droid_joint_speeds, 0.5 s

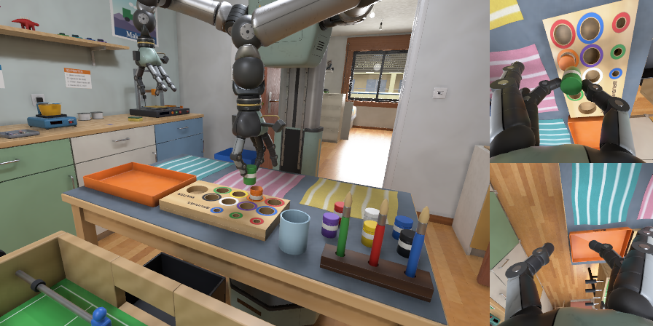R joints 124 56 -132 113 -70 11 44, 479 -339 292, 1 1 -100, -15 99 1, 56, tips 0 -38 145, 23 99 132, 0 36 147, -23 99 132. L joints 84 27 -111 81 -69 0 -40, 549 177 116, -5 2 -100, 99 -9 -5, 28, tips 0 24 145, 23 -78 145, 0 -22 146, -23 -78 145. Torso joints 870. Base. Camera 1072 542 318, -77 -56 -29, -59 80 2

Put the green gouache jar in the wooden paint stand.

[0.00, 0.00, 0.00, 0.00, 0.00, 0.00, 0.00, 0.55, 0.000, 0.000, 0.000, 0.000, 0.000, 0.000, 0.000, 0.000, 0.000, 0.000, 0.000, 0.000, -0.05, -0.39, 0.00, -0.25, 0.00, 0.04, 0.16, 0.89, 0.000, 0.000, 0.000, 0.000, 0.000, 0.000, 0.000, 0.000, 0.000, 0.000, 0.000, 0.000, 0.000, 0.000, 0.000, 0.000]
